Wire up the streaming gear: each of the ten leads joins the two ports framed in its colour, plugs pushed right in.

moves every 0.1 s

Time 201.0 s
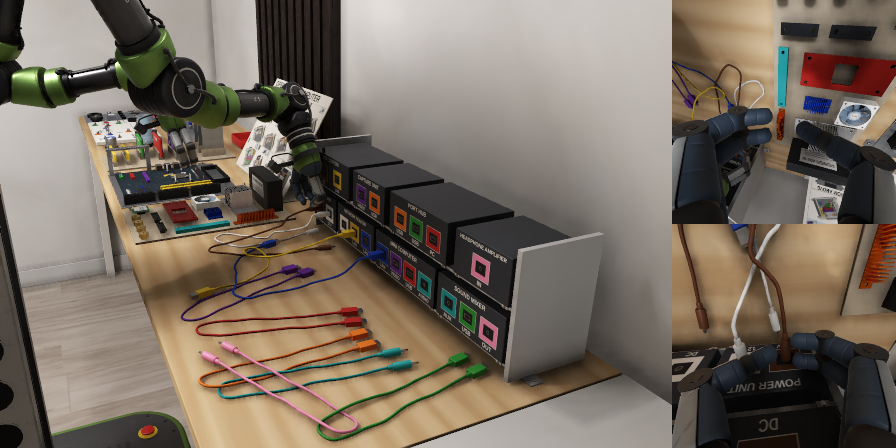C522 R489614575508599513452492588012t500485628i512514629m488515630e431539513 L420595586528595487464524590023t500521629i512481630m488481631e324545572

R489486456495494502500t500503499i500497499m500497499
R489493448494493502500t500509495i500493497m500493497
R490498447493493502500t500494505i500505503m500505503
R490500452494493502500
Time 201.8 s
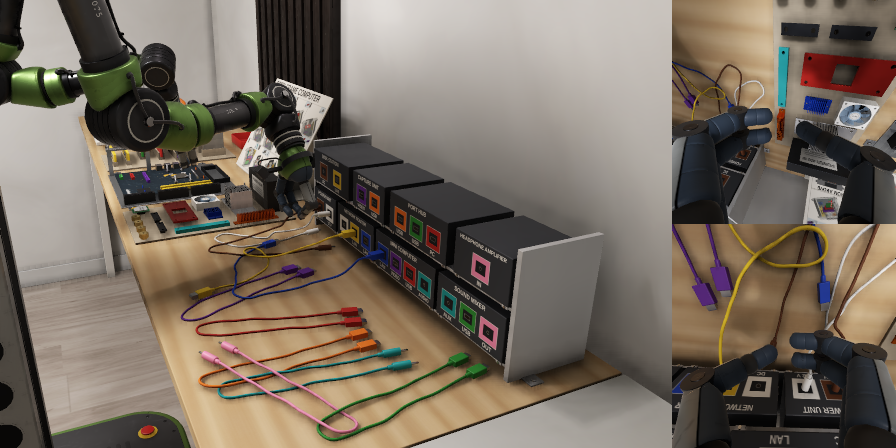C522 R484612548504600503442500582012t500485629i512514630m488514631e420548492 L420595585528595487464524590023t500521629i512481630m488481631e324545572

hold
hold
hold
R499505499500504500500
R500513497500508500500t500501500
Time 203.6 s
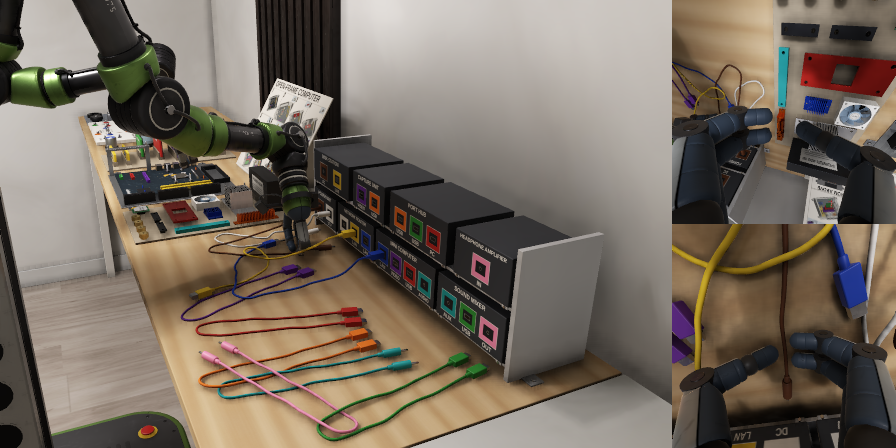C522 R484632546503600501471500596011t500486628i512514630m488514631e427545500 L420595585528595487464524590023t500521629i512481630m488481631e324545572

Rt500498503
R499502500t500503502i500496501m500495500
R499501500
R499501500t500504501i500495500m500495500
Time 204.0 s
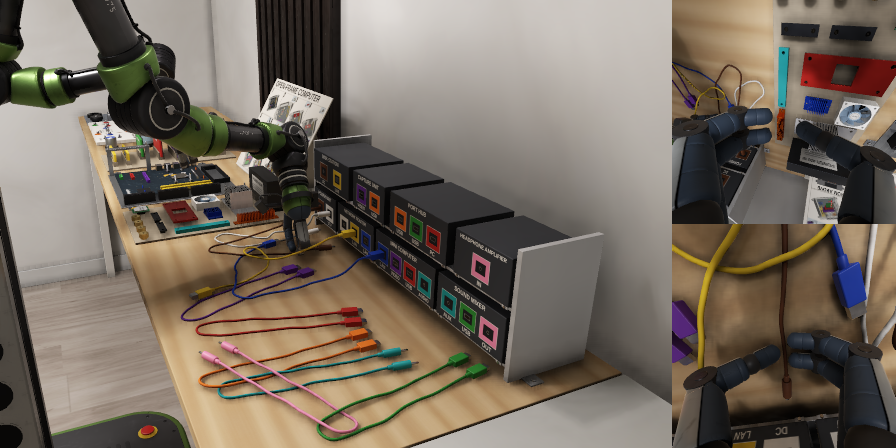C522 R484632546503600501471500596006t500488629i512511631m488511631e427545500 L420595585528595487464524590023t500521629i512481630m488481631e324545572

Rt500504501i500495500m500495500
Rt500504501i500495500m500495500
R499500499t500504501i500495500m500495500
Rt500504501i500495500m500495500
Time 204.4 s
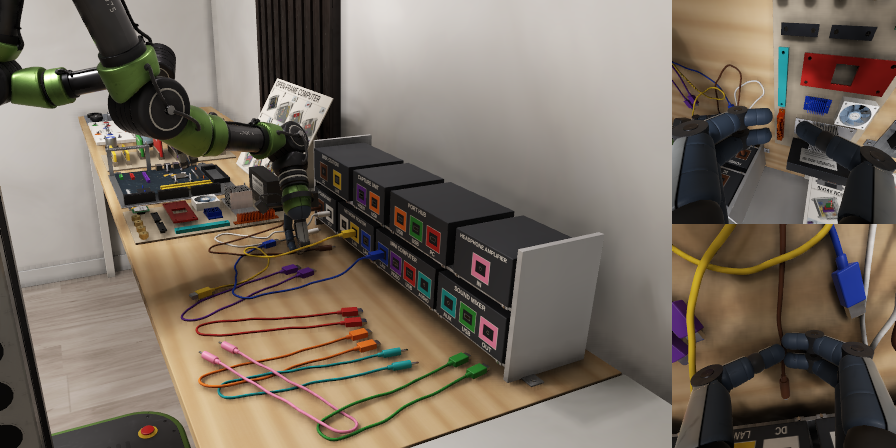C522 R485632547503600501471500596000t500492629i512506631m488506631e427545500 L420595586528595487464524590023t500521629i512481630m488481631e324545572

Rt500504501i500494500m500494500
Rt500503500i500494499m500494499
Rt500504497i500496497m500496497
Rt500508495i500493495m500493495
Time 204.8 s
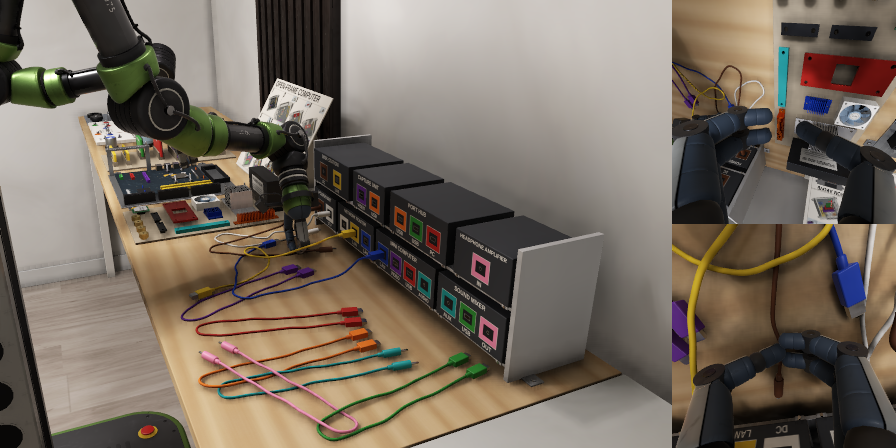C522 R485631546503600501471500596000t500493630i512504632m488504632e427545500 L420595585528595487464524590023t500521629i512481630m488481631e324545572

R498501500t500511493i500491494m500491494
Rm500491494
Ri500492495
R499500499
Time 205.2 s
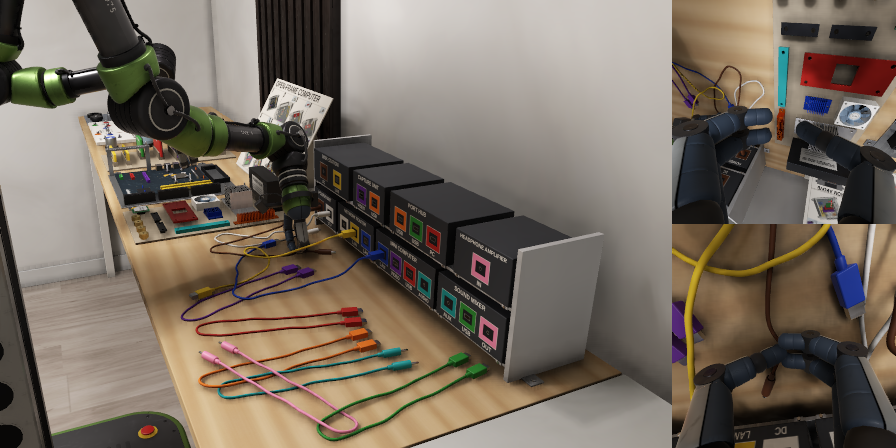C522 R484632547503600501471500596000t500494629i512503631m488504631e427545500 L420595586528595487464524590023t500521629i512481630m488481631e324545572

hold
hold
R496497498
R492494496
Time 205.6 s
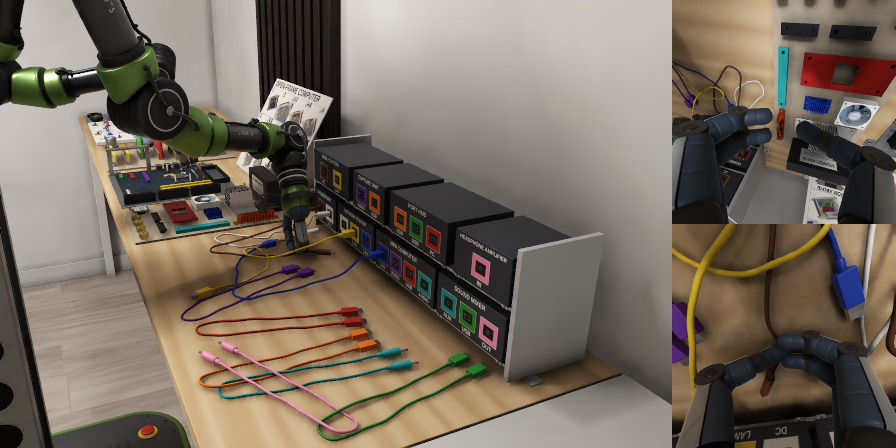C522 R484632546503600501470500596000t500494629i512503631m488504631e426545499 L420595586528595487464524590023t500521629i512481630m488481631e324545572

R486493494
R481494492
R479497491
R479500491
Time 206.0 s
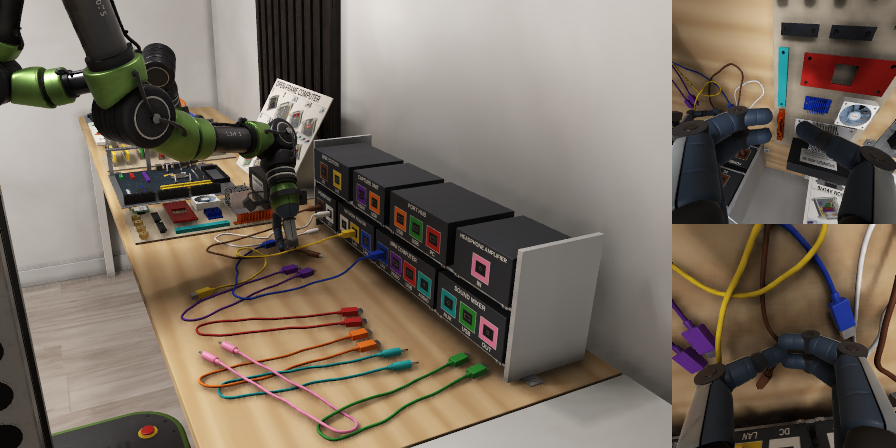C522 R478630544503600501470500596000t500494629i512503631m488504631e422548495 L420595585528595487464524590023t500521629i512481630m488481631e324545572

R483502492
R487503494
hold
R496501498
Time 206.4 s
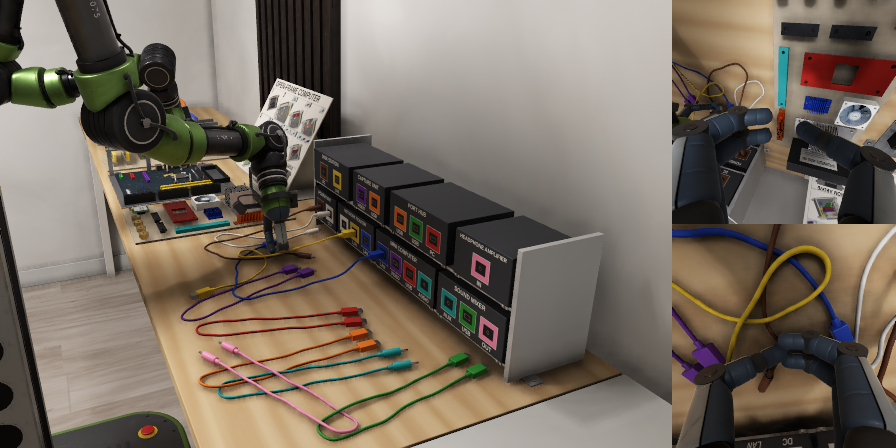C522 R474631542503600501470500595000t500494629i512503631m488504631e419549491 L420595586528595487464524590023t500521629i512481630m488481631e324545572

hold
hold
hold
R499498500500495500500
R499497500500488500500
